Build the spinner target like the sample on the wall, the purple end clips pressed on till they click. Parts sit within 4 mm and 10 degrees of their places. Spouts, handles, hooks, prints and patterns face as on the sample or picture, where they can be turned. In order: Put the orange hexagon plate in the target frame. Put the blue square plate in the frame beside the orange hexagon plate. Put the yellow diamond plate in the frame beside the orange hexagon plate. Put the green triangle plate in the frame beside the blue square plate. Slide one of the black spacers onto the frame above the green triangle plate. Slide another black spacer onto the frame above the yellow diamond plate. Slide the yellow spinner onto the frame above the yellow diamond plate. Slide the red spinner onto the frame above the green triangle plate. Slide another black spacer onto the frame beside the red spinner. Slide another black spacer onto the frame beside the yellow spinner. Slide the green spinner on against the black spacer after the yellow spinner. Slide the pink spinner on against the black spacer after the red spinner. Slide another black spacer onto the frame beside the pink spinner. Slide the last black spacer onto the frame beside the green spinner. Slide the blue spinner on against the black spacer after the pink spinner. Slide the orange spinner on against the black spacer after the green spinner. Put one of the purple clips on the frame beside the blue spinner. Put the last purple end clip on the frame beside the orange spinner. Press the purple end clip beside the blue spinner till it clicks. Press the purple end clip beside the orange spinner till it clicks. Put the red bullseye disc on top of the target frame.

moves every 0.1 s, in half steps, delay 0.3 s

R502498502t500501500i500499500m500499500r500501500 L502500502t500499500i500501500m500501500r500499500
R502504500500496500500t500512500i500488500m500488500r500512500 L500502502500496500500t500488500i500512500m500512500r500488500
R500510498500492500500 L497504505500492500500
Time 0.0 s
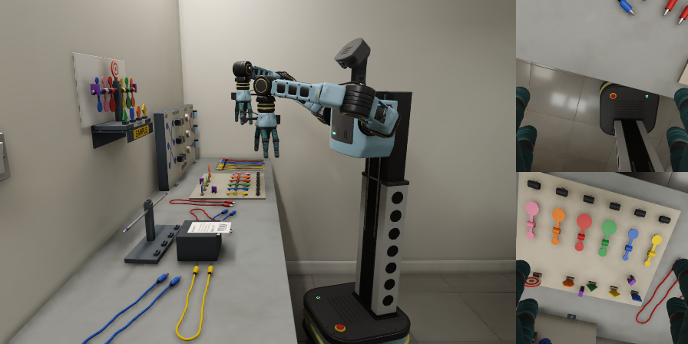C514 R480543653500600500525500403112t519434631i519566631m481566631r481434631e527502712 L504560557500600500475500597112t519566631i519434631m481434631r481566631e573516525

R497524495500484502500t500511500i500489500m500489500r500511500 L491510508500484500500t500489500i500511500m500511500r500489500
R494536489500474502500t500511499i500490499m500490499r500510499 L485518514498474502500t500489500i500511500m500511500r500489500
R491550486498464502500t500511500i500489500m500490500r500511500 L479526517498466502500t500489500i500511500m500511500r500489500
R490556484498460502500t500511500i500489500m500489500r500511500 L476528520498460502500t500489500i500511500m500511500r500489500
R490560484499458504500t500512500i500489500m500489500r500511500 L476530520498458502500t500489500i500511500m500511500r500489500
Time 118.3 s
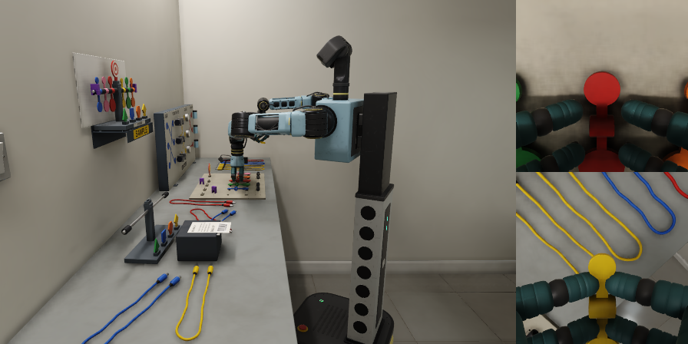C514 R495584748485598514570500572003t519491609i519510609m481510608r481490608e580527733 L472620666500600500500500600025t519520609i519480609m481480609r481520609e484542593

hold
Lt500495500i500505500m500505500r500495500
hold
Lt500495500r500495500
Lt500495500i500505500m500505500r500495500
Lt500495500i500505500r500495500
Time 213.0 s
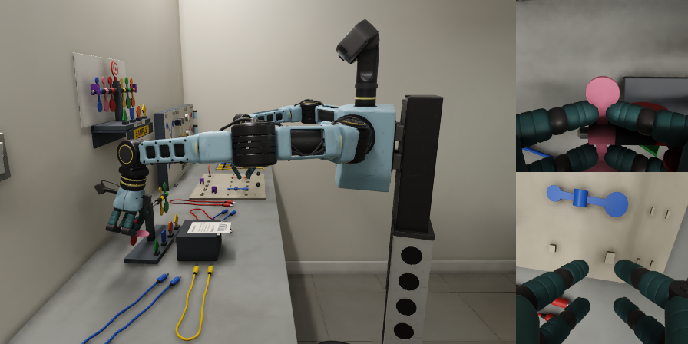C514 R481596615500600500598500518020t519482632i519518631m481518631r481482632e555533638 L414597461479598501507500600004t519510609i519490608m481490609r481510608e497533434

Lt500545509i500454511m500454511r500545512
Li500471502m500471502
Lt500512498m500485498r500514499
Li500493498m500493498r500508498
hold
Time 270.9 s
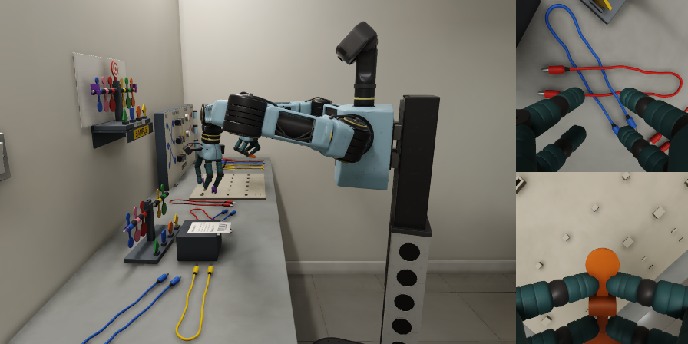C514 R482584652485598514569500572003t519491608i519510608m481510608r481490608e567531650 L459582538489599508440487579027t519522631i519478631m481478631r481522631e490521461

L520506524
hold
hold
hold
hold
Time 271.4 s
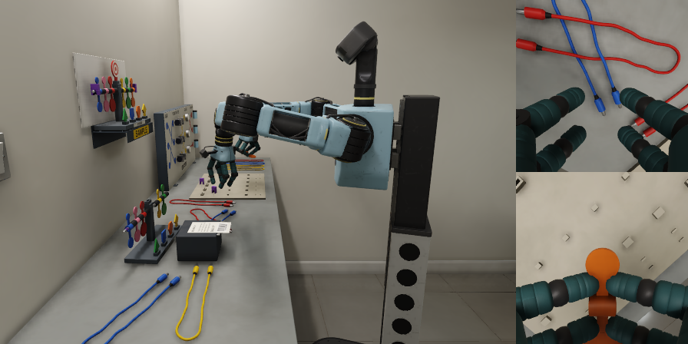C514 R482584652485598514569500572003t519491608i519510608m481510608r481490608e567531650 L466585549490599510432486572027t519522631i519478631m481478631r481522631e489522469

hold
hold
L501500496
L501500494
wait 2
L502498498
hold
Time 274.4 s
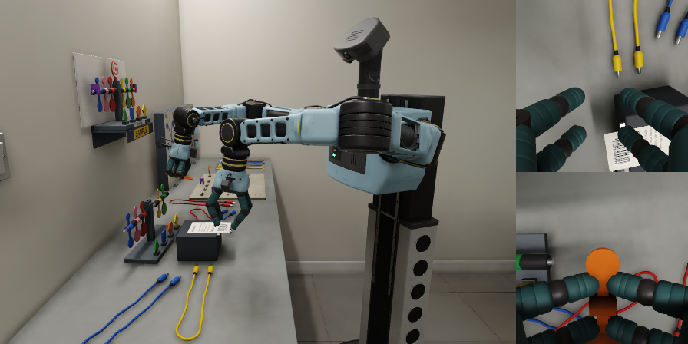C514 R426584549479598502507500600004t519491608i519511609m481510608r481490608e492531602 L479585458486599502402486512027t519522631i519478631m481478631r481522631e549522412

hold
hold
Ri500495497
hold
hold
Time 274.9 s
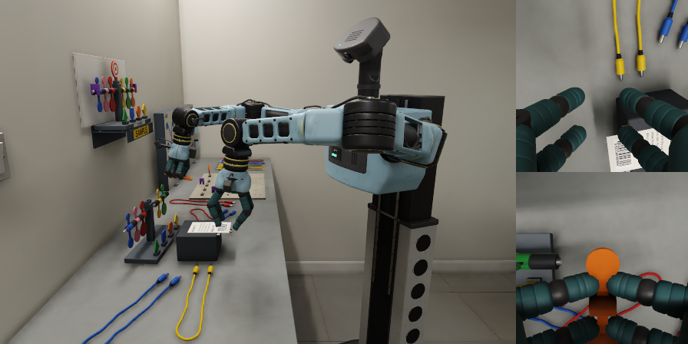C514 R426584549479598501507500600004t519491608i519511609m481510608r481490608e492531602 L479585458486599502402486512027t519522631i519478631m481478631r481522631e549522412

R498508500
R494522499
R485542495
R480554492
R478554482502498502500
R482542475
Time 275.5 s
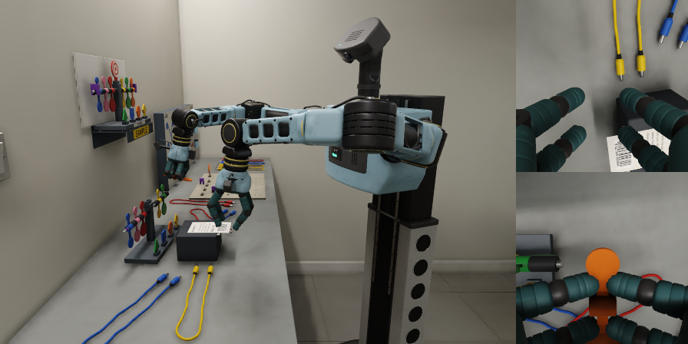C514 R425587549479598501507500600004t519491608i519511609m481510608r481490608e492533601 L480585458486599502402486512027t519522631i519478631m481478631r481522631e549522412

R492524471
R496510474
R501502485
R503498493
hold
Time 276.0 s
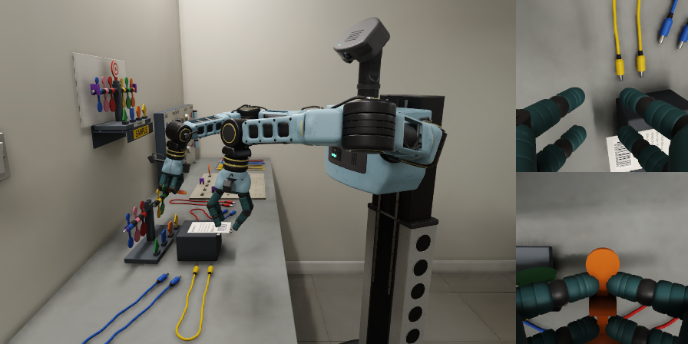C514 R420596545479598502506499600004t519491608i519511609m481510608r481490608e489536594 L479585458486599502402486512027t519522631i519478631m481478631r481522631e549522412

hold
R503498497
R503498495i500494496r500504497
R502498489
R501498485
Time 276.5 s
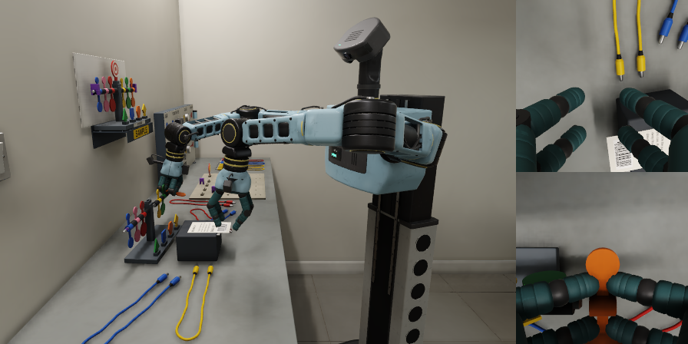C514 R420597543479598502506499600004t519491608i519511609m481510608r481490608e488536594 L479585458486599502402486512027t519522631i519478631m481478631r481522631e549522412

R502498481
R501498477
R500498471
R501496467
R501496465
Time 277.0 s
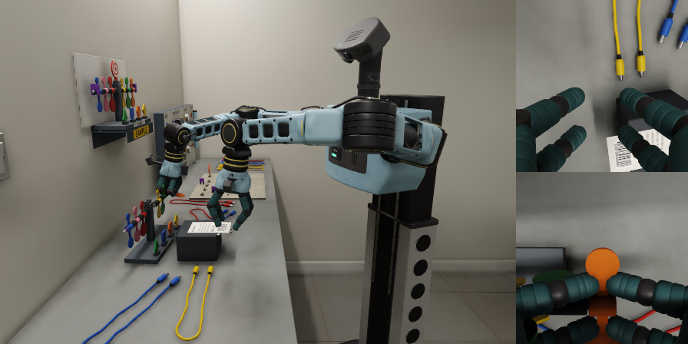C514 R420597540479598502506499600003t519491608i519510609m481510608r481490608e488536591 L479585458486599502402486512027t519522631i519478631m481478631r481522631e549522412

R501496465
R500498471
R502498479
R502498489
hold
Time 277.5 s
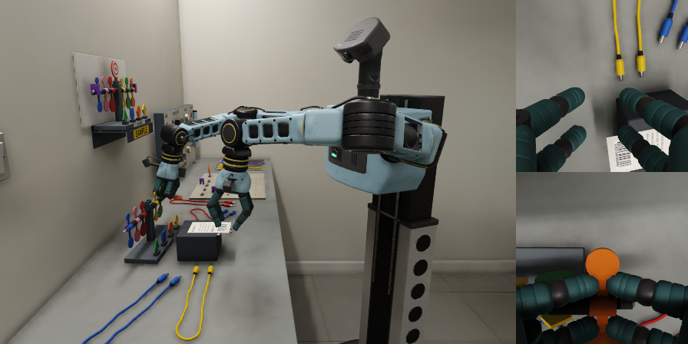C514 R419597533479598502506499600003t519491608i519510609m481510608r481490608e486536585 L479585458486599502402486512027t519522631i519478631m481478631r481522631e549522412

hold
hold
Rt500502501i500496499m500497501r500502501
Rt500492512i500507512m500508513r500491514
Rt500472522i500530523m500531523r500469524
Rt500450520i500547521m500547521r500451521
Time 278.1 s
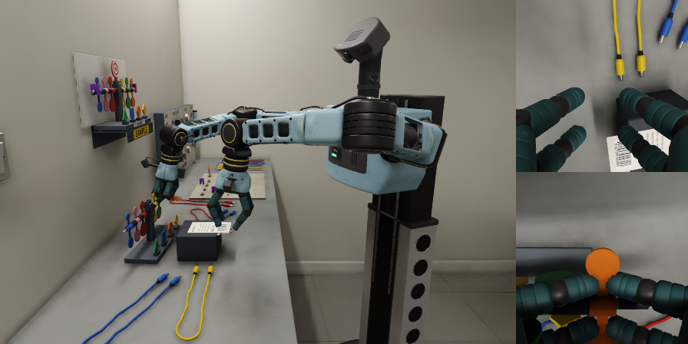C514 R419597532479598502506499600003t519491608i519510609m481510608r481490608e486536584 L479585458486599502402486512027t519522631i519478631m481478631r481522631e549522412

Rt500454511i500545512m500546511r500454511
Rm500529502r500471501
Rt500488498m500514499r500486498
Rt500493497i500508498m500508498r500493498
Rt500494498
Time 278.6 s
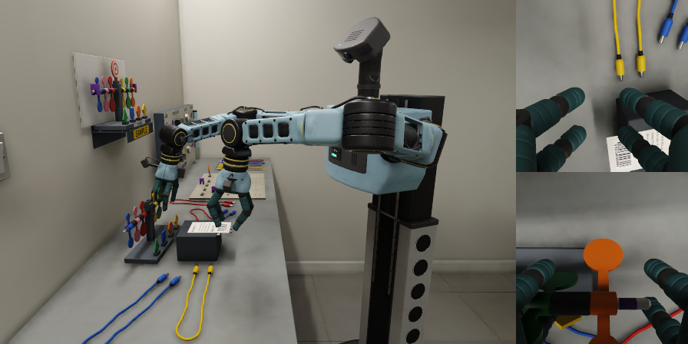C514 R419597532479598502506499600097t519441633i519554633m481555633r481444633e486536584 L479585458486599502402486512027t519522631i519478631m481478631r481522631e549522412

Rt500495498m500503499
hold
R504498499t500500499i500501500
Rt500501500
R504492499t500512501i500490500m500490500r500510500 L499500504
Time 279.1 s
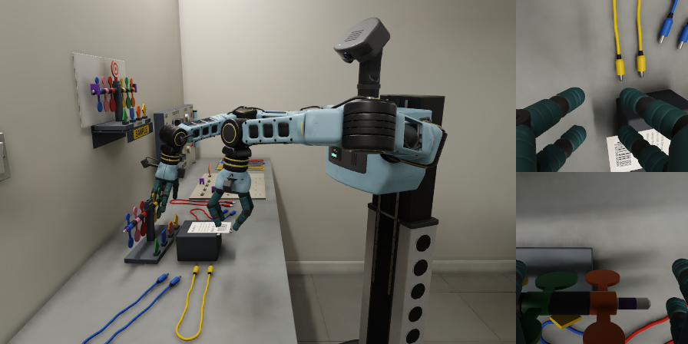C514 R419597532479598502506499600112t519431630i519565631m481566631r481435631e486536584 L479585458486599502402486512027t519522631i519478631m481478631r481522631e549522412

R504480499t500515501i500488500m500488500r500513500 L489506515
R504460499t500514501i500488500m500488500r500512500 L476512530
R504434501500502500500t500512500i500489500m500489500r500511500 L457520548
R504418499498506498500t500512500i500489500m500489500r500512500 L447524558
R509418496498512498500t500512500i500489500m500489500r500512500 L453522555
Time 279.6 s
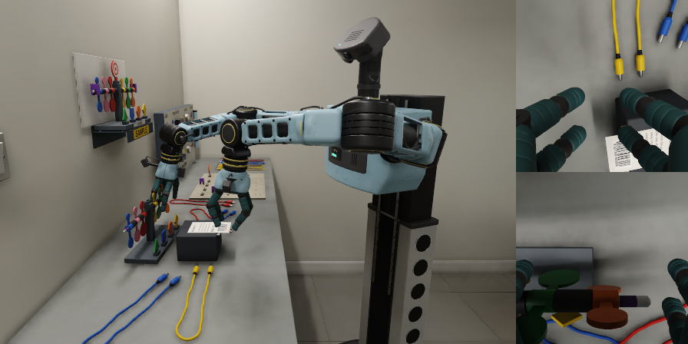C514 R419595531479598502506499600097t519443631i519557631m481557631r481444631e486535584 L478586460486599502402486512027t519522631i519478631m481478631r481522631e546523414

R516432490497522497500t500512500i500489500m500489500r500511500 L468516540
R523452485497530495500t500512500i500489500m500489500r500511500 L484508520
R526466480497538495500t500512500i500489500m500489500r500512500
R528476478497540495500t500512500i500489500m500488500r500512500 L502498500
R530480477495542495500t500511500i500488500m500488500r500512500
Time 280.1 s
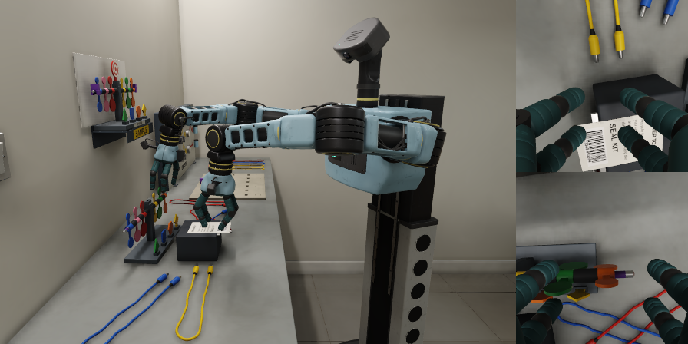C514 R421579530480598502515501599064t519461631i519541631m481542631r481460631e486529583 L468591470487599502402487512027t519522631i519478631m481478631r481522631e537526425

R530480479495542495500t500505500i500488500m500488500r500507500
R530480479495542495500t500504500i500494500m500494500r500506500
R528482480494542493500t500501500r500502500
R524482477494540493500t500505499i500494498m500495498r500507498
R512484471497534495500t500501500i500497500m500497500r500502500
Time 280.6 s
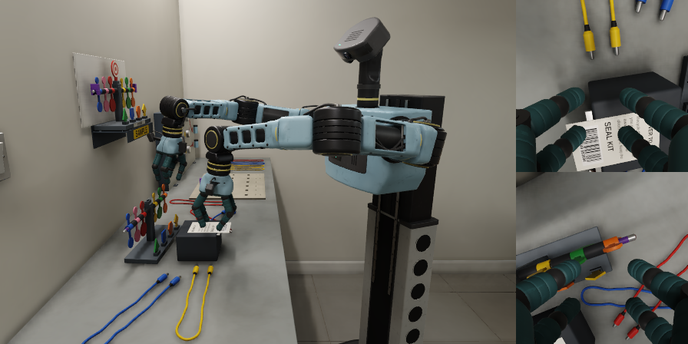C514 R427574526485599504545503589033t519476631i519525632m481525632r481474631e486527580 L468591471486599502402486512027t519522631i519478631m481478631r481522631e537526425

R499488467497524497500t500503499i500495499m500495499r500505499
R491492469500516498500t500499500i500500501m500500501r500500501
R489496476i500501500r500499500
Rm500501500
Rr500499500
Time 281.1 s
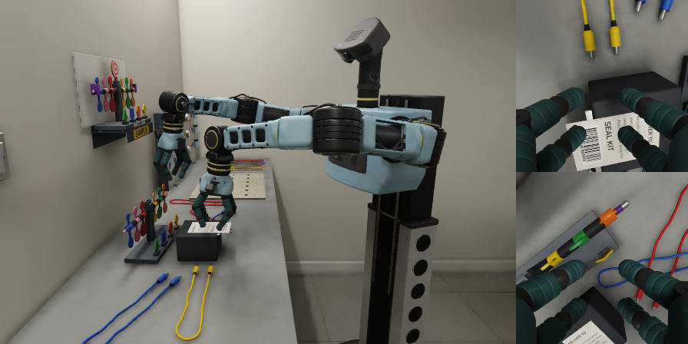C514 R429571520491599504567503574024t519480631i519520631m481520631r481480631e486526573 L468591471486599502402486512027t519522631i519478631m481478631r481522631e537526425

R502498500
hold
hold
B499498499
B498489494
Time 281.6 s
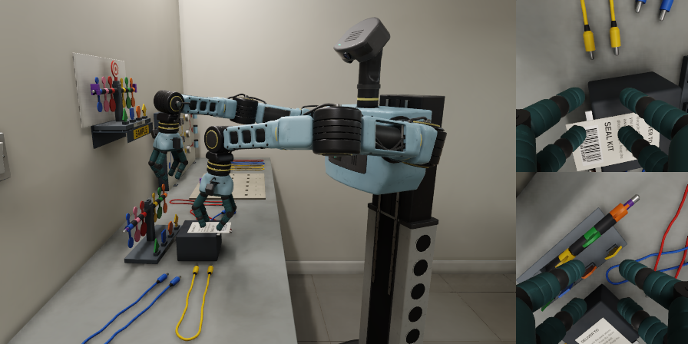C514 R428571518491599505569503573027t519479631i519522631m481521631r481478631e486526570 L468590471486599502402486512027t519522631i519478631m481478631r481522631e537526425

B495476486
B491463479
B488453473
B486447470
R503498505498500500500 B486445469
